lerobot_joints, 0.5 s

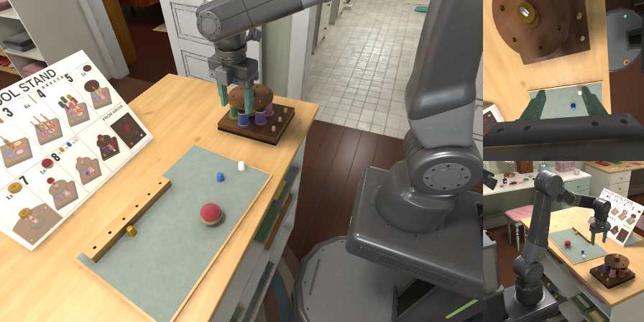R joints -8 25 86 -1 70 108, 505 -14 158, 0 -1 -100, -99 16 0, 64. Torso joints 417. Base. Camera 225 498 541, 34 -62 -71, -90 -42 -6
{"j1.pos": -8.2, "j2.pos": 24.7, "j3.pos": 86.3, "j4.pos": -0.9, "j5.pos": 69.8, "j6.pos": 107.9, "grip.pos": 58, "t1.pos": 417.4, "forward.pos": 0.0, "left.pos": 0.0, "turn_left.pos": 0.0}

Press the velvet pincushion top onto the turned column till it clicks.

{"j1.pos": -22.0, "j2.pos": 26.7, "j3.pos": 90.1, "j4.pos": -0.3, "j5.pos": 64.2, "j6.pos": 106.5, "grip.pos": 58, "t1.pos": 417.4, "forward.pos": -0.2, "left.pos": 0.0, "turn_left.pos": 0.0}
